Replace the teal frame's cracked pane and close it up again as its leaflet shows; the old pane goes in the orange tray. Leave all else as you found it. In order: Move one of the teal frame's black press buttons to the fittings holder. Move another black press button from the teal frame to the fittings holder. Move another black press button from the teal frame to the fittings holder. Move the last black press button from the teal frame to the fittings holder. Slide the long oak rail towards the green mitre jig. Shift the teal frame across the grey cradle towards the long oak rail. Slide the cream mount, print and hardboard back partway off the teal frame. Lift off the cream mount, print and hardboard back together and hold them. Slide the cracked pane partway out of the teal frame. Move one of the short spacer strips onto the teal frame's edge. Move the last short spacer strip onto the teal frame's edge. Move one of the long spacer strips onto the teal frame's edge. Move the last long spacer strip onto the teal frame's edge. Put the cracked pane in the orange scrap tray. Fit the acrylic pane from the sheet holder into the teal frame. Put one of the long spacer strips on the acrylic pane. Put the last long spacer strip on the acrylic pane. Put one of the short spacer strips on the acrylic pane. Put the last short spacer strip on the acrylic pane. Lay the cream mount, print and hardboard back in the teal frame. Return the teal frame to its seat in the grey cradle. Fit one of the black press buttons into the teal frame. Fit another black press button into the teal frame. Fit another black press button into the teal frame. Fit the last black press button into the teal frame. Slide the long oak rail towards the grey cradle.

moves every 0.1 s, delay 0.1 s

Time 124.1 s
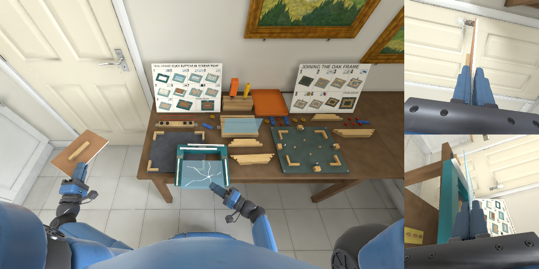C555 R509696316417503556503401510005e551649215 L374669329491500600500600500010e452654240 E500555

R490469480
R488467477
R489471479
R492478484
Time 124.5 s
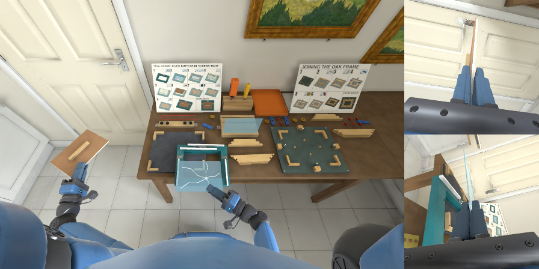C555 R504682307417503556503401510005e556644202 L374669329491500600500600500010e452654241 E500555

R496488492
R499496498
hold
hold
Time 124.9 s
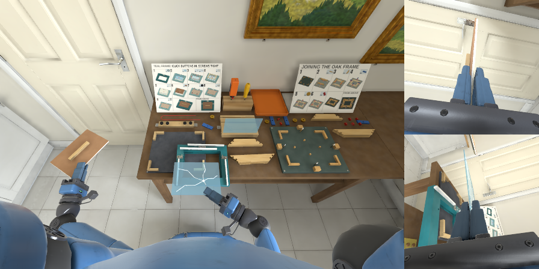C555 R503678304417502556503401509005e558642199 L374669329491500600500600500010e452654241 E500555

hold
hold
hold
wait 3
B502496500
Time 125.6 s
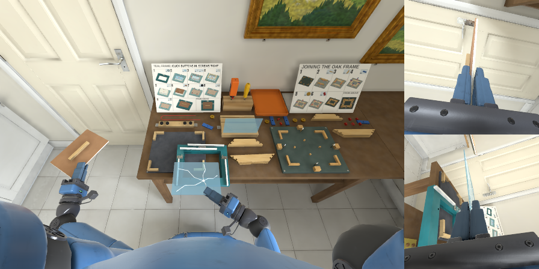C555 R503678304417502556503401509005e558642199 L374669329491500600500600500010e452654241 E500555

B505488500
B509480500
B512473500
B515466500
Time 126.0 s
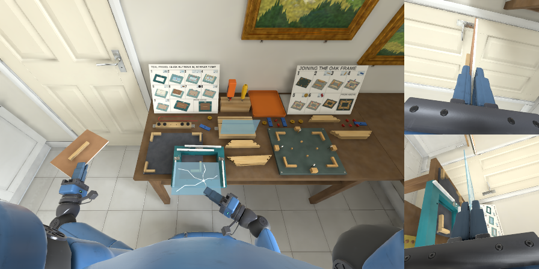C555 R503678305417503556503400509005e559642200 L374669329491500600501600500010e453654241 E500555

B517460500
B519455500
B521450500
B524445501
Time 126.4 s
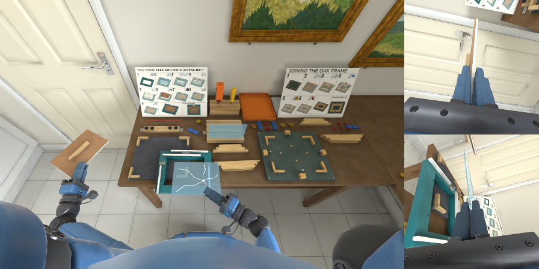C555 R503678305417503556503400509005e559642200 L374669329491500600501600500010e453654241 E500555

B525441501
B526439500
B527438500
B527438500
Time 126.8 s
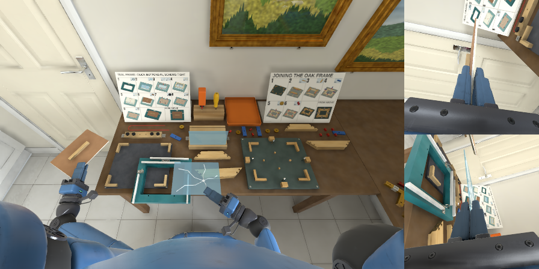C555 R502678304417502556504401509005e558642199 L374669329491500600500600500010e452654241 E500555

B526438500
B526439500
B525441500
B524444500
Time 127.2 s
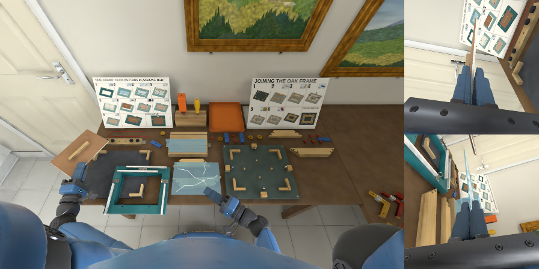C555 R503678304417502556503401509005e558642199 L374669329491500600500600500010e452654241 E500555

B522449500
B520454500
B517459501
B515465501
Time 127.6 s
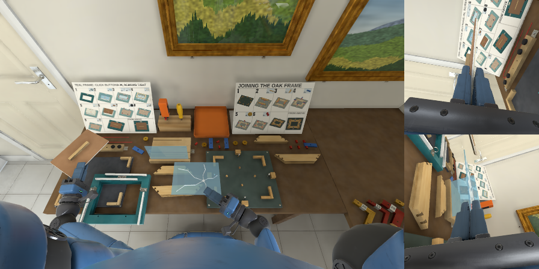C555 R502678304417502556504401510005e557642199 L373669329490500600500600500010e451654240 E500555

B512473500
B509480500
B505487500
hold
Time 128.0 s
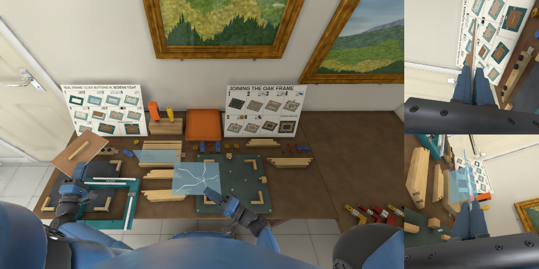C555 R502678304417502556504401510005e557642199 L373669329490500600500600500010e451654240 E500555

hold
hold
hold
hold
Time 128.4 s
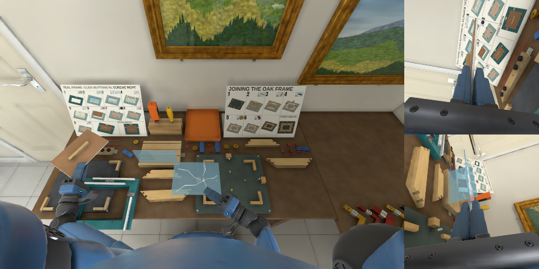C555 R503678305417503556503400509005e559642200 L374669329491500600501600500010e453654241 E500555

hold
L501499500500500500500
hold
hold
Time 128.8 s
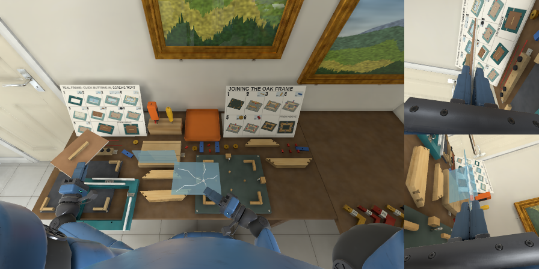C555 R503678304417502556504401509005e558642199 L374669329491500600501600500010e452654241 E500555

hold
R500502500 L500502500
R501507500e500508500 L501507500e500508500
R501510500e500512499 L501510500e500512500
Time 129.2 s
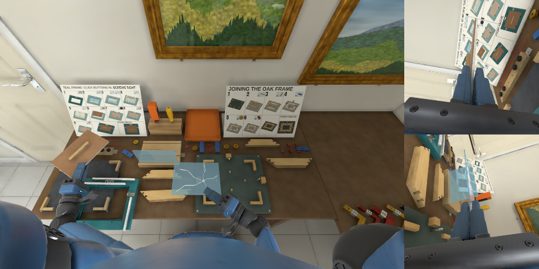C555 R503678304417502556504401509005e558642200 L374670329491500600501600500010e452653241 E500555

R500507500e500509499 L500507500e500509500
hold
hold
hold
hold
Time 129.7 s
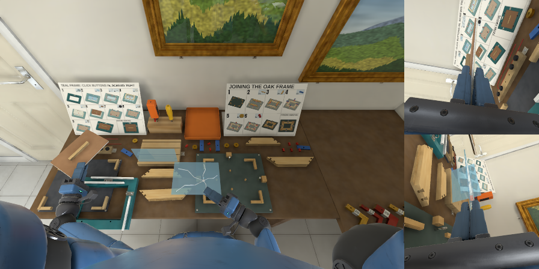C555 R503678304417502556503401509005e558642199 L374669329491500600501600500010e452654241 E500555

hold
hold
hold
hold
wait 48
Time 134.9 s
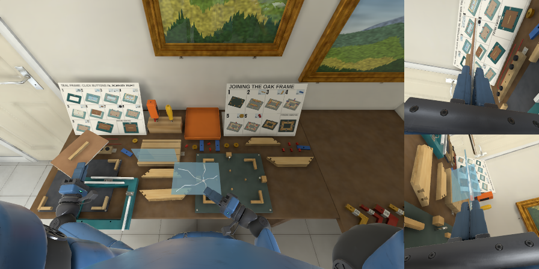C555 R503678304417502556503401509005e558642199 L374669329491500600501600500010e452654241 E500555

hold
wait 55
R503491511509496490500
R506482524519492479500
R509478533524491471500
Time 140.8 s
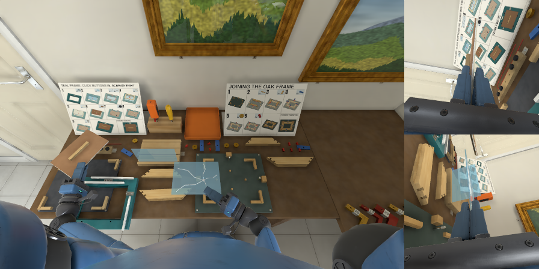C555 R503675308415506553492400499005e554644204 L374669329491500600501600500010e452654241 E500555

R510476537527490468500
R510477538529488467500
R509479539529487467500
R507481539529486468500
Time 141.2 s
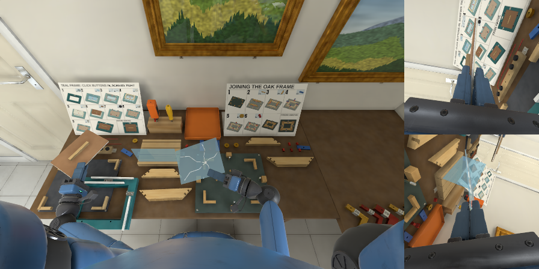C555 R508665324415528545452425455005e552651221 L374669329491500600501600500010e452654241 E500555

R504484538529485469500
R502487539529485469500 L500499500
R501488539529484469500
R500491539529483468500
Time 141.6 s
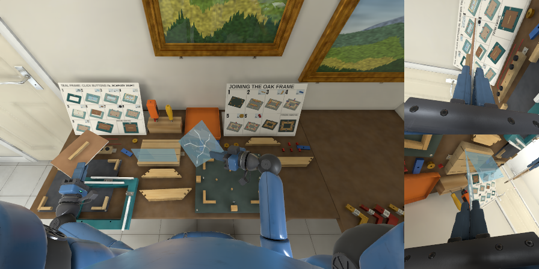C555 R509659342424548543443481420005e554654243 L374669329491500600501600500010e452654241 E500555

R498494540529483469500
R496495539528483470500
R494497537526483471500
R492500538526482470500
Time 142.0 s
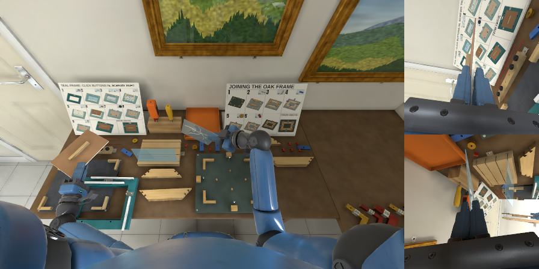C555 R508656360438562549472541413005e552652260 L374669329491500600501600500010e452654241 E500555

R491503540526482468500
R489505540526482468500
R487507539525482468500
R484510540524482467500
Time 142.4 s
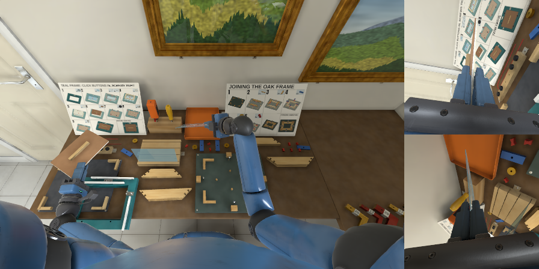C555 R503658378455567559524573436005e546649272 L374669329491500600501600500010e452654241 E500555

R482512541524482466500
R480514541524482465500
R479516540523484465500
R480517536521485467500
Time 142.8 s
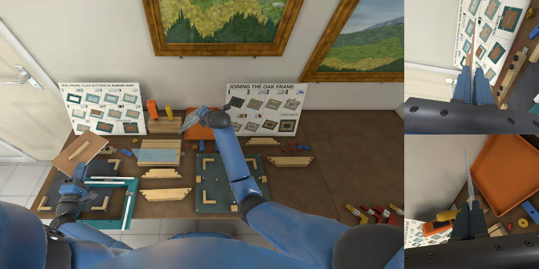C555 R495664396472562573575562476005e538644282 L374669329491500600501600500010e452654241 E500555

R482518529518486471500
R489521517511492483500
R495524507
R499524501
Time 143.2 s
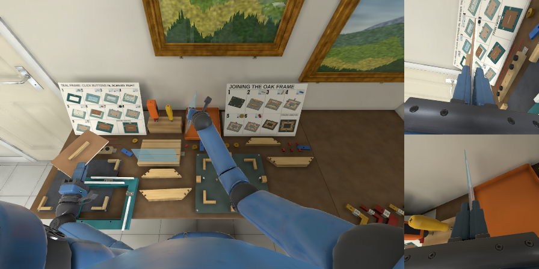C555 R488672408481554582594534500005e534640287 L374669329491500600501600500010e452654240 E500555

R501521499
R501516499500500500500
R500510499
R500504499
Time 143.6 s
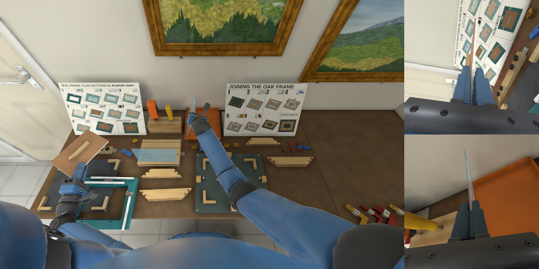C555 R488681408481554582594534500005e533640288 L374669329491500600501600500010e452654241 E500555

hold
hold
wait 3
R500500499
hold
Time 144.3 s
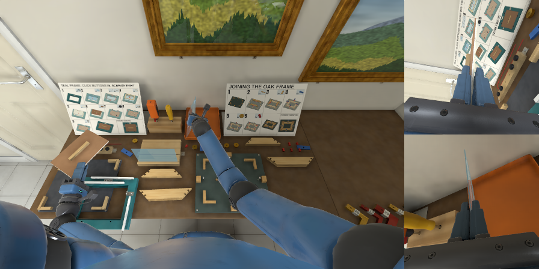C555 R488681408481554582594534500005e533640288 L374669329491500600501600500010e452654241 E500555

hold
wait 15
R500499500500500500539
hold
hold
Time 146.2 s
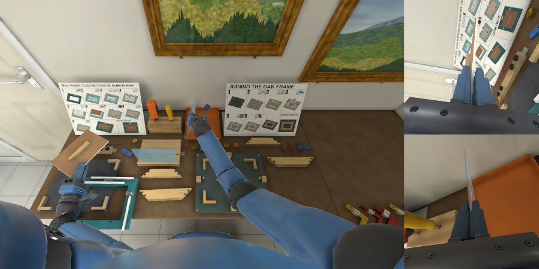C555 R488681408481554582594534500005e533640288 L374669329491500600501600500010e452654241 E500555

hold
hold
hold
hold
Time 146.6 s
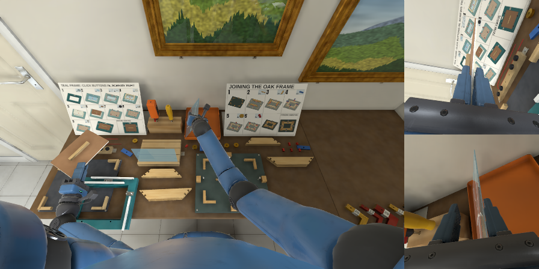C555 R488681408481554582594534500044e533640288 L374669329491500600501600500010e452654241 E500555

hold
R503502500499499500500
R508506500496498500500
R513510500494498500500
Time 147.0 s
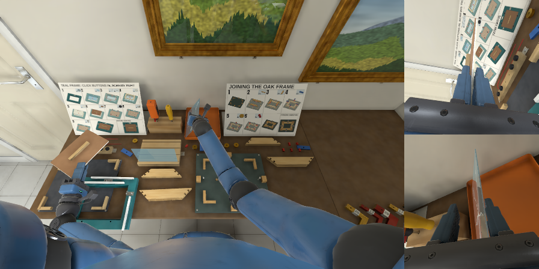C555 R489682408480555581594534500044e534640288 L374669329491500600501600500010e452654241 E500555

R516512501494498500500
R516515500495498500500
R515516500496499500500
R514517499496499500500
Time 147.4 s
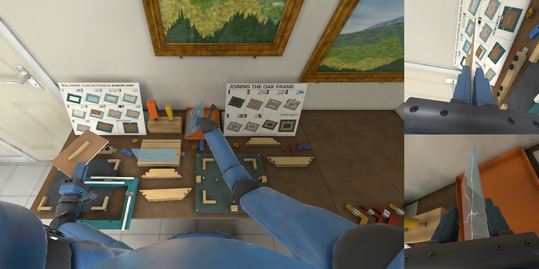C555 R496689408477562575594534500044e537640290 L374669329491500600501600500010e452654241 E500555

R513518499496499500500
R511518499496499500500
R510516500497499500500
R508514500
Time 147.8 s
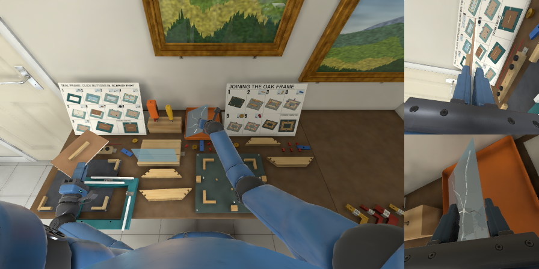C555 R501696408476566571594534500044e538639291 L374669329491500600501600500010e452654241 E500555

R506514500
R506514500
R506513499
R505513499
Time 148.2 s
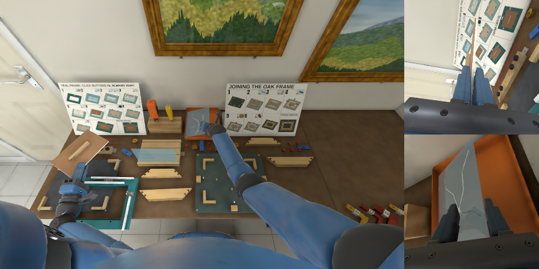C555 R504704408476566571594534500044e539637294 L374669329491500600501600500010e452654241 E500555

R506510500
R507505500
R508502500
R508498498
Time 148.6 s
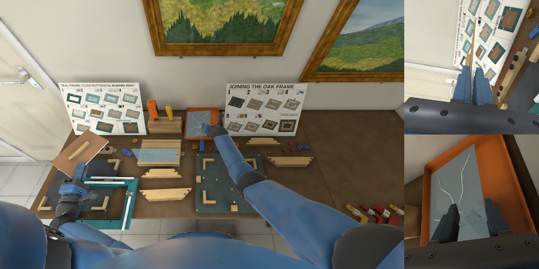C555 R507707408476566571594534500044e540637295 L374669329491500600501600500010e452654241 E500555

R507490495
R506482492
R505475489
R502472487498503504500
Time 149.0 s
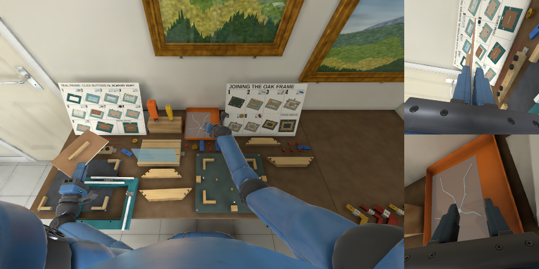C555 R510701405476566571594534500044e542640290 L374669329491500600501600500010e452654241 E500555

R496475486492511515500
R489479486487519525500
R484481485484524530500
R481482485483526533500
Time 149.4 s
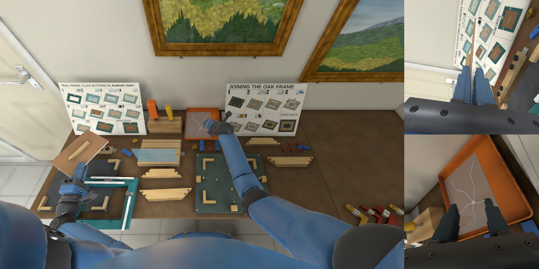C555 R506689398471570566574560469044e543645282 L374669329491500600501600500010e452654241 E500555

R481482485482527534500
R481483485480528535500
R480484484478529533500
R480485484476528531500
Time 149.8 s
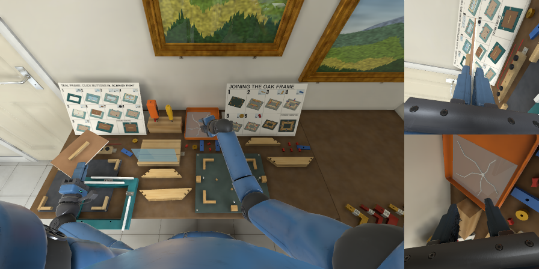C555 R497682391462571559516568428044e543646280 L374669329491500600501600500010e452654241 E500555

R481485485476527530500
R482486485476527529500
R481487484475527529500
R480488484474528529500
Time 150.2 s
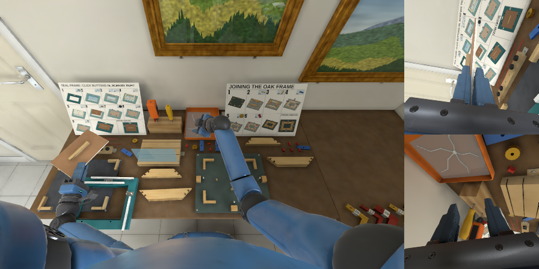C555 R489676384452572550457530415044e542646280 L374669329491500600501600500010e452654241 E500555

R480489483471528527500
R481490483470527525500
R482490485471525523500
R482492485471524522500
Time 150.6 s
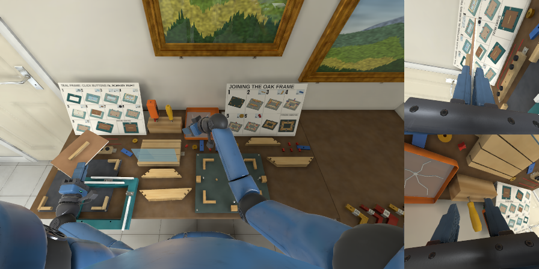C555 R480671377443572540425473440044e541645280 L374669329491500600501600500010e452654241 E500555

R481492484469525522500
R481493483467526521500
R481494483464526519500
R480494483463525518500
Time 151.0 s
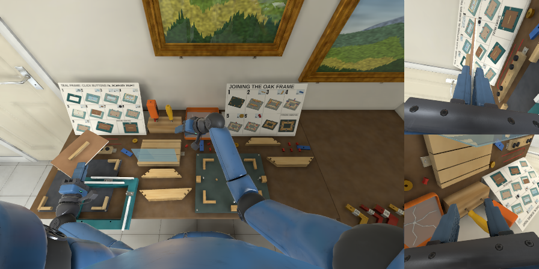C555 R472668369434569528427432497044e539645280 L374669329491500600501600500010e452654241 E500555

R480495483464525517500
R481497483464524515500
R482498482462523514500
R484498485466520511500
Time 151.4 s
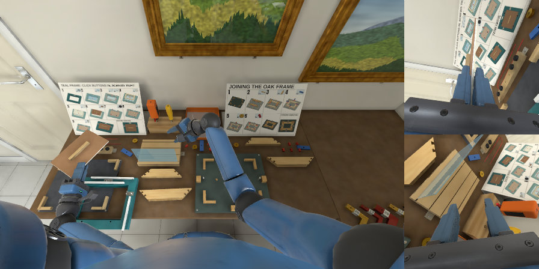C555 R463667362426565516455434560044e538644281 L374669329491500600501600500010e452654241 E500555

R491499492482511505500
hold
hold
hold
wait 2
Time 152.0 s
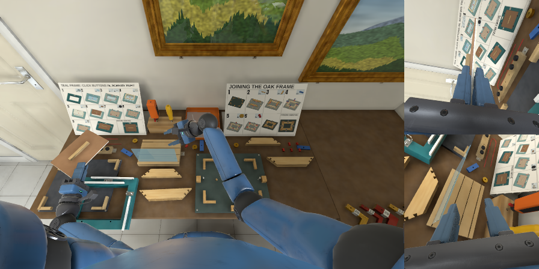C555 R461666360425564513464443574044e537644281 L374669329491500600501600500010e452654241 E500555

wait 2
R492500492482509504500
R483500484464518508500
R480499482459521509500
R482500484462519508500
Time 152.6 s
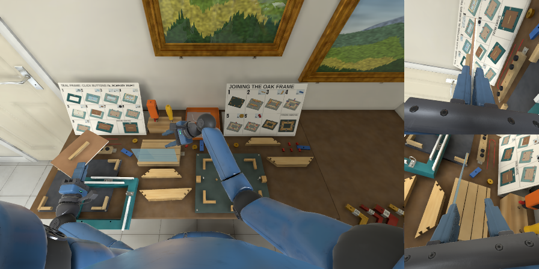C555 R456666355421561504482471594044e536644282 L374669329491500600501600500010e452654241 E500555

R489500490477512504500
R497499496492504501500
hold
hold
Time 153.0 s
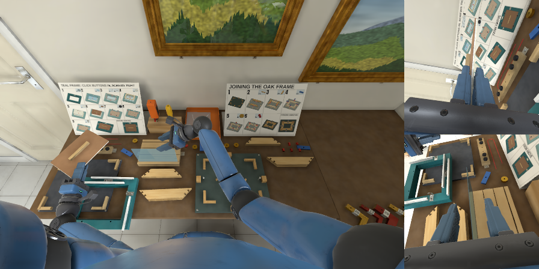C555 R452666352418558498498500600044e535643282 L374669329491500600501600500010e452654241 E500555

hold
hold
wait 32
R499508497501501500481
R498515495501502500500
